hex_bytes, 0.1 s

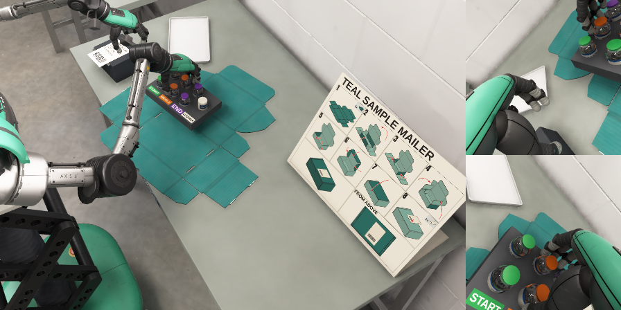R -166 1012 1040, 0 100 1, 66 -1 76, 71, tips 15 5 125, 21 90 126, 4 90 126, -12 85 121, -27 85 110. L -315 980 1167, 0 100 1, -94 0 -34, 52, tips 15 -13 125, 24 -80 125, 6 -80 125, -10 -40 66, -22 -39 59. Base. Camera 1947, -1 79 61, 100 1 0

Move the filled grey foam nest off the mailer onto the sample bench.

8008008008008008006C68008008008008008008008008008008008008008008008008008008008008007538008008008008008008008008008008008008008008007DD7E67FF
